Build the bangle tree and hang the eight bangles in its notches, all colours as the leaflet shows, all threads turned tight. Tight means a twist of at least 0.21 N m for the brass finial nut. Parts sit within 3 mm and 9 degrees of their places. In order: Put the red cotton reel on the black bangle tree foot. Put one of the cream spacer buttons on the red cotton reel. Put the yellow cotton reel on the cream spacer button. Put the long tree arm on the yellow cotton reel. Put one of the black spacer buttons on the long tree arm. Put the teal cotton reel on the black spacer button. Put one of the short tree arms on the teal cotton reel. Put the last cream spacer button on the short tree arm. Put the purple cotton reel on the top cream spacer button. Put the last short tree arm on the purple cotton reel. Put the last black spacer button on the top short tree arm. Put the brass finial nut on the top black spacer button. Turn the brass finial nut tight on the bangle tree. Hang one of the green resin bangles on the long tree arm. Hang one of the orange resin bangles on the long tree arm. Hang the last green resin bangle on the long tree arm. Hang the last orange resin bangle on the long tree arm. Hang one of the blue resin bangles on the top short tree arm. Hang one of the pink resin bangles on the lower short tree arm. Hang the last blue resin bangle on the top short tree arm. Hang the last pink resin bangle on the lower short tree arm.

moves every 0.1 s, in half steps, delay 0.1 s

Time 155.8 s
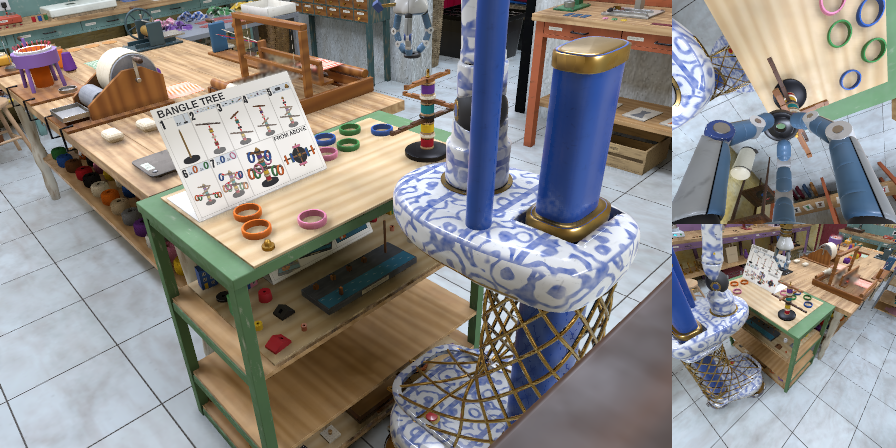C531 R544593627499600501524500597028t500478646i516507647m477513647e566523548

R556484547500502500500
R535504529
R515510511501502498500
R505504504
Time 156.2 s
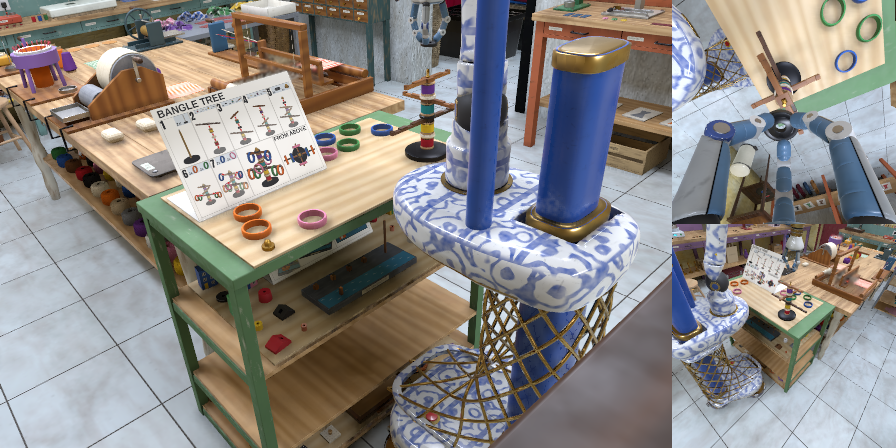C531 R555591636499600500525500597028t500478646i516507647m477513647e568525555

R500500500
hold
R498504499
R497526501
R494550504
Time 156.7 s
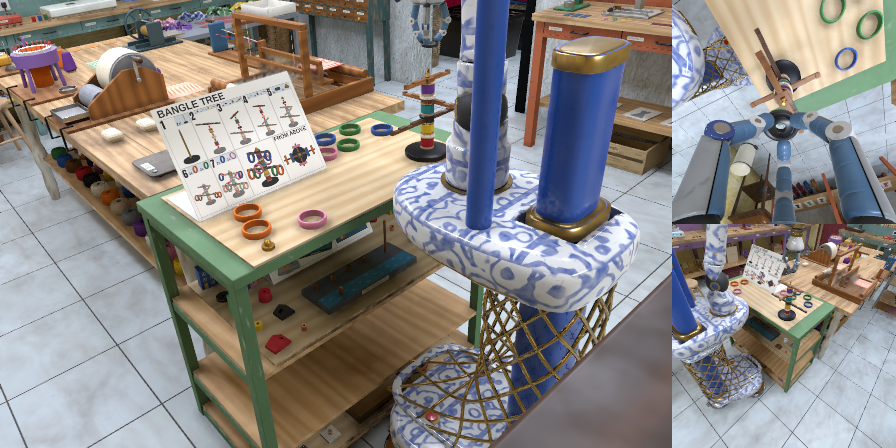C531 R555591636500600500525500597028t500478646i516507647m477513647e568525556

R494564504
R496564501501500498500
R498548499
R500530500
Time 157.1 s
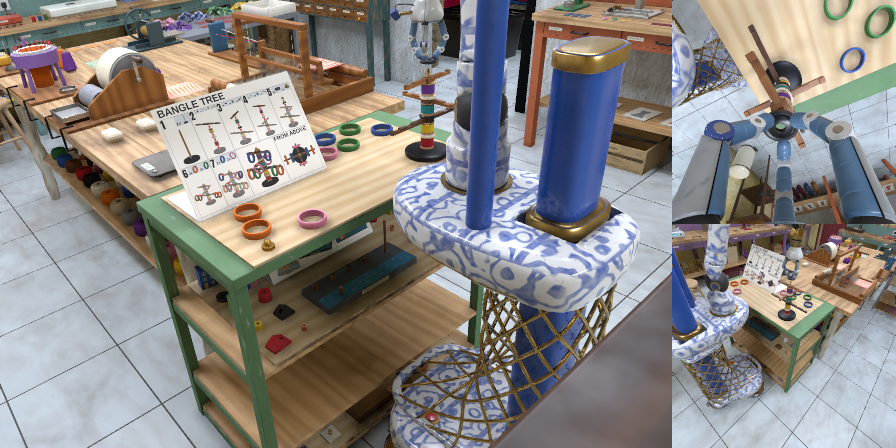C531 R554604637501600500525500597028t500478646i516507647m477513647e568525558

R500522500
R500520500
R500520500
R500518500
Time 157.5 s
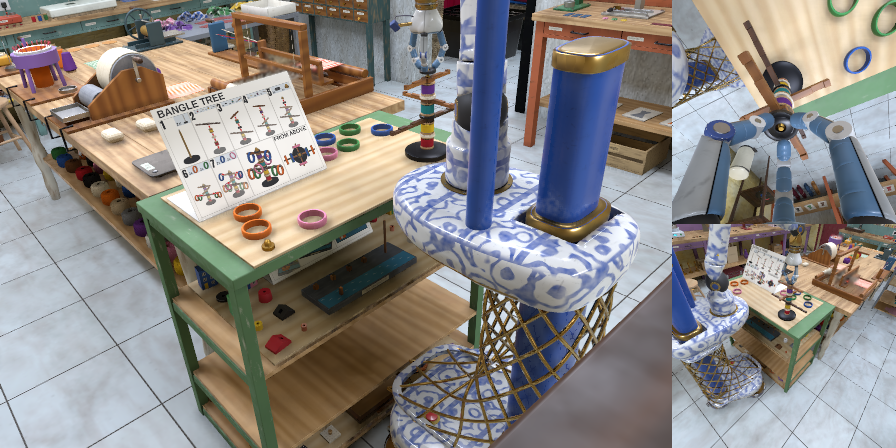C531 R554610637501600500525499597028t500478646i516507647m477513647e568526559

R500512500
Re508500503
hold
hold
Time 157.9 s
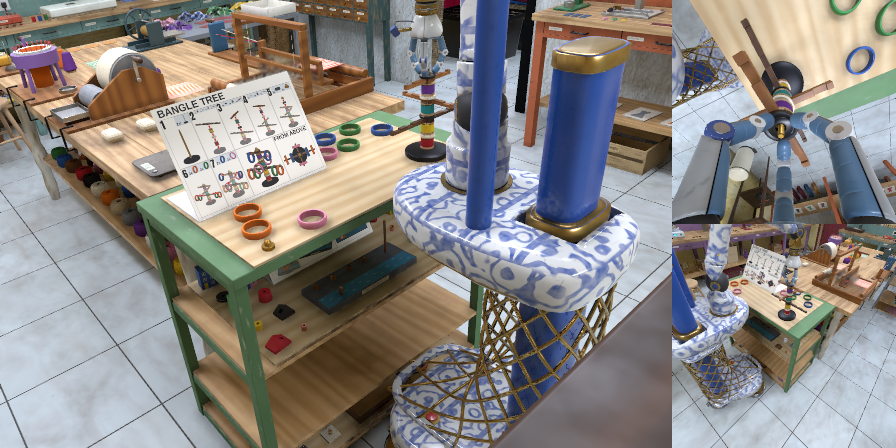C531 R554612637501600501525499597028t500478646i516507647m477513647e568526560

hold
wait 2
Rt500506497i490497495m511494495
Rt500498499i500502498m503498498
Rt500489501i511509500m495503500
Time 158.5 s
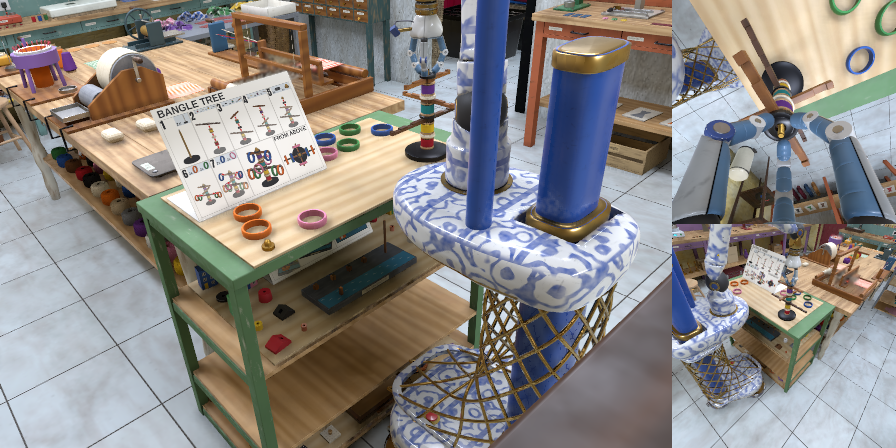C531 R554612637501600501525499597028t500478646i516507646m477513647e569526560

Rt500486501i515511501m492505500
hold
Ri507504500
hold
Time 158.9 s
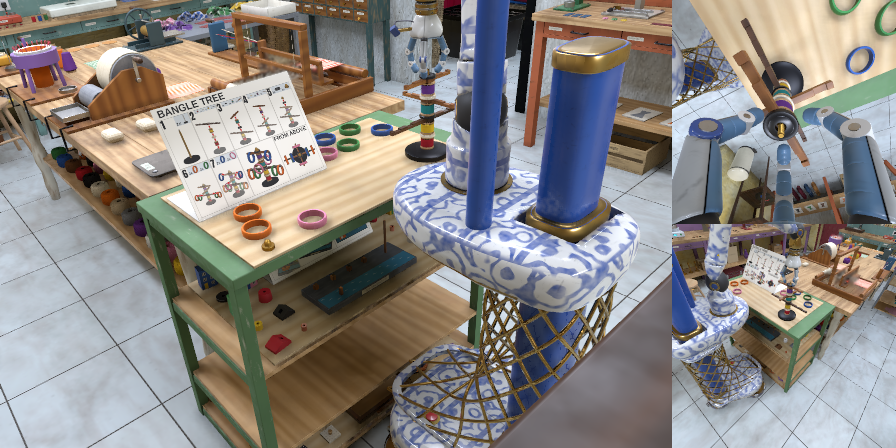C531 R554612637501600501525499597053t500465647i530517647m470517647e569526560

hold
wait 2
R496476494500498500500t500505500i495497500m505497500
R487456483500496500500t500511500i491495500m510495500
R464464456500490500500t500503499i496498499m504498499
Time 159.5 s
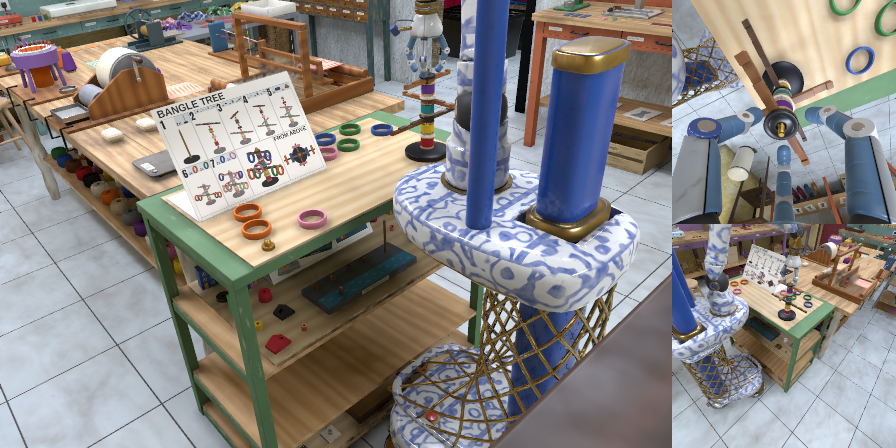C531 R554610636501600501525499597054t500465646i530517646m470517647e568525559

R440482433498486499500t500501500i499500500m501499500
R430500421498484499500t500503500i497498500m503498500
R429510417499484502500t500504500i496497499m505497499
R431516417499484502500t500501500i499499500m502499500
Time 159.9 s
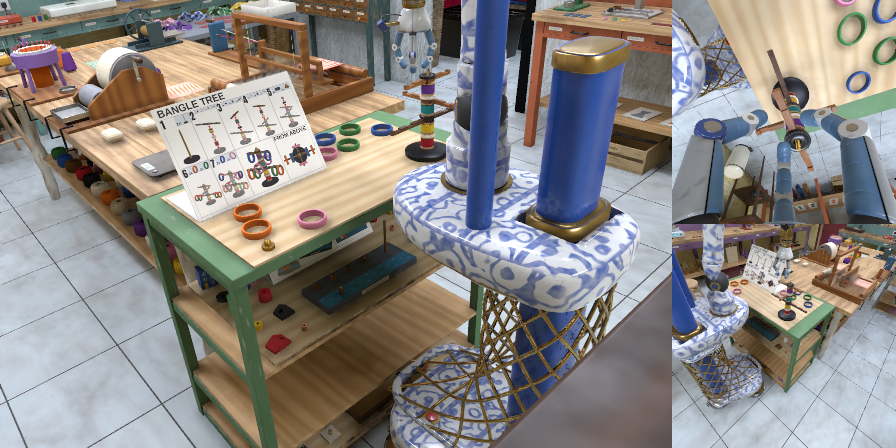C531 R543606624501600501516499599042t500471646i525515646m475514647e566523549

R430520419497484501500t500501500i499500500m501499500
R430522419497484501500t500505499i494497499m506497498
R432524420498486499500t500501500i499500500m501500500
R432526420498484499500t500502499i497498499m503498499
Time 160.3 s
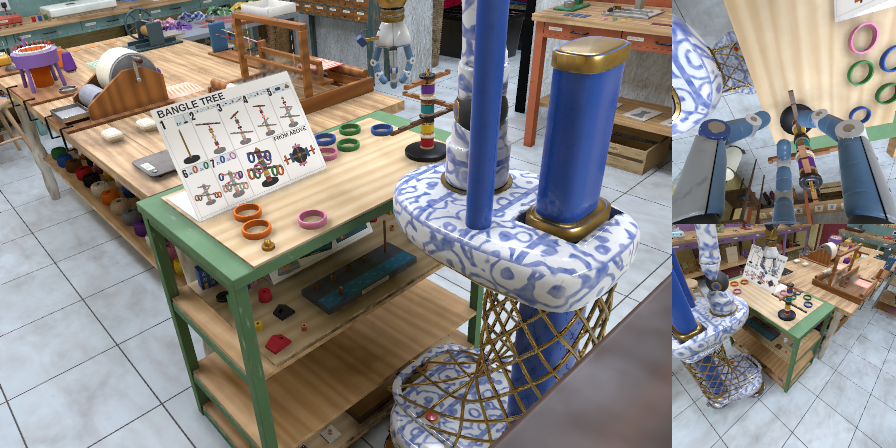C531 R527610606501600501504499600034t500475646i522513646m479512646e565522538

R432528420497484501500t500499501i502501501m498501501
R432528420497484501500m498501501
R432528420499484502500
R432530422499484502500
